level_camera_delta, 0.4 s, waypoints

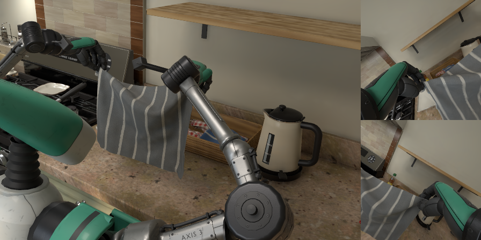R 33 353 945, 2 84 54, 31 -51 80, 0, tips 15 49 121, 21 57 126, 4 56 125, -13 51 122, -28 53 109. L -228 351 1107, 37 87 33, -53 49 -69, 0, tips 14 -46 121, 22 -58 125, 4 -55 123, -13 -53 122, -27 -55 110. Base. Camera 1638, 2 42 91, 100 -4 0

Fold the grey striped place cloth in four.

R500507500499501500500t504520489i499483493m501492497r500501500 L499507501499491501500t503489495i499510496m500501500r500500500l500500500 B500500500
